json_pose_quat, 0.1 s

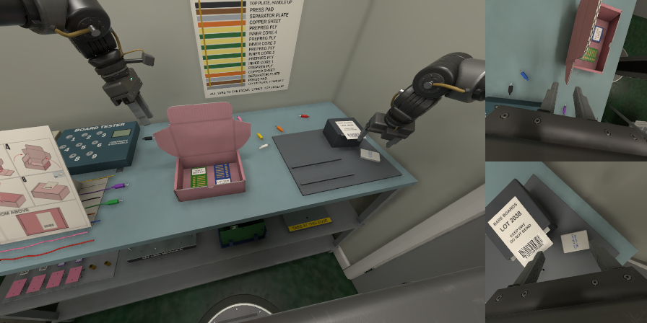R 556 -585 94, 29 -17 -94, -53 -85 -1, 86. L 631 182 233, -6 -21 -98, -100 0 6, 30. Base. Head -10 47. Camera 128 -14 539, 67 -12 -73, -17 -98 0
{"right": {"position": [0.556, -0.585, 0.094], "rotation": [0.044, 0.947, -0.271, 0.165], "gripper": 0.086}, "left": {"position": [0.631, 0.182, 0.233], "rotation": [0.096, 0.706, -0.699, 0.055], "gripper": 0.030}, "base": [0.000, 0.000, 0.000], "head": [-0.175, 0.820]}

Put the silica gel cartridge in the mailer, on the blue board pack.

{"right": {"position": [0.552, -0.605, 0.087], "rotation": [0.050, 0.943, -0.283, 0.165]}}
